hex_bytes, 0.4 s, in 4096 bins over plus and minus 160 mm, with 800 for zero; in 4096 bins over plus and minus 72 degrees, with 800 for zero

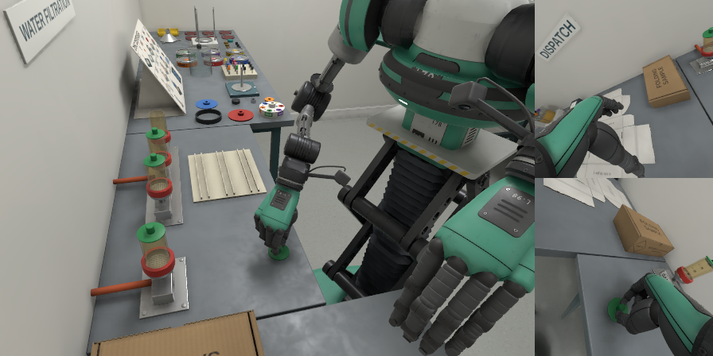R 47 561 499, 0 100 0, -49 0 -87, 1, tips 15 37 124, 15 63 125, 7 44 69, -10 41 61, -22 40 55. L 190 298 207, 0 100 -1, 82 1 57, 96, tips 15 12 123, 21 -106 124, 4 -106 125, -13 -107 122, -28 -104 102. Camera 585, 2 60 80, 100 -3 0

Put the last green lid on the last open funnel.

7047BB64A800801847FFF80D813806800800800800800800800800800800800800800800800800800800000800800800800800800800800800800800800800800800
